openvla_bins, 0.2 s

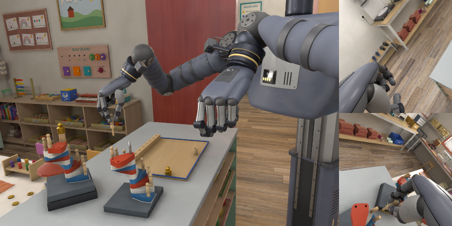R -185 15 864, -1 97 26, -98 4 -21, 2, tips 15 37 124, 24 53 126, 6 55 125, -10 43 56, -22 42 51. L 93 46 526, 5 96 27, 74 -21 64, 9, tips 18 -30 106, 18 -64 107, 7 -44 74, -10 -40 66, -22 -39 59. Base. Camera 541, -5 -96 -26

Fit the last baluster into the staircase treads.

128 153 115 127 112 124 1 128 129 128 128 127 128 128 128 128 128 128 128 128 128 128 128 128 128 128 128 128 25 128 128 128 128 128 128 128 128 128 128 128 128 128 128 128 128 128 128
